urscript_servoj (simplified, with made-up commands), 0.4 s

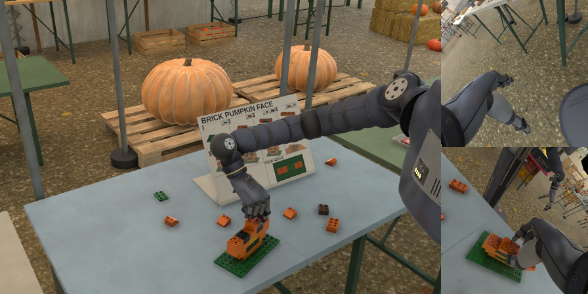R joints 38 49 -43 91 95 -102 -102, 420 -271 909, 0 1 -100, -69 72 1, 20, tips 15 22 125, 15 70 126, 6 45 62, -10 43 56, -22 42 51. L joints -60 6 6 136 6 -43 6, 186 249 796, -6 -2 -100, -100 -6 6, 96, tips 15 12 123, 21 -106 124, 4 -106 125, -13 -107 122, -28 -104 102. Torso joints 768. Base. Camera 638 711 1676, -10 -87 -48, -99 11 2
right: servoj([0.6600, 0.8541, -0.7496, 1.5878, 1.6654, -1.7826, -1.7743])
right: rq_move(202)
right: set_thumb([0.015, 0.022, 0.125])
right: set_index([0.015, 0.070, 0.126])
right: set_middle([0.006, 0.045, 0.062])
right: set_ring([-0.010, 0.043, 0.056])
right: set_little([-0.022, 0.042, 0.051])
left: servoj([-1.0483, 0.1023, 0.0982, 2.3810, 0.1007, -0.7544, 0.0976])
left: rq_move(0)
left: set_thumb([0.015, 0.012, 0.123])
left: set_index([0.021, -0.106, 0.124])
left: set_middle([0.004, -0.106, 0.125])
left: set_ring([-0.013, -0.107, 0.122])
left: set_little([-0.028, -0.104, 0.102])
set_torso([0.768])
set_base([0.000, 0.000, 0.0000])

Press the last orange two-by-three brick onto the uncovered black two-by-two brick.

right: servoj([0.6675, 0.8590, -0.7436, 1.5981, 1.6759, -1.7934, -1.7615])
right: rq_move(168)
right: set_thumb([0.015, 0.013, 0.125])
right: set_index([0.015, 0.080, 0.126])
right: set_middle([0.006, 0.043, 0.073])
right: set_ring([-0.010, 0.041, 0.064])
right: set_little([-0.022, 0.040, 0.057])
